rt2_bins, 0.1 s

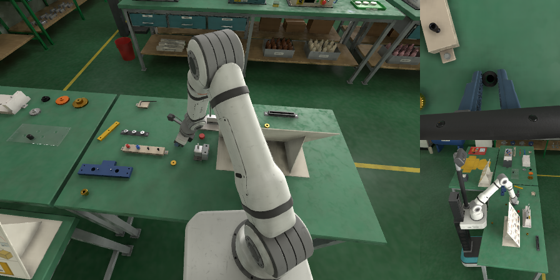R 536 287 28, 16 44 -88, 94 -33 1, 19. Base. Head -2 53. Camera -2 148 764, 60 -2 -80, -4 -100 0

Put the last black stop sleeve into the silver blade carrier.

0 129 127 133 128 128 128 255 128 128 128 128 128
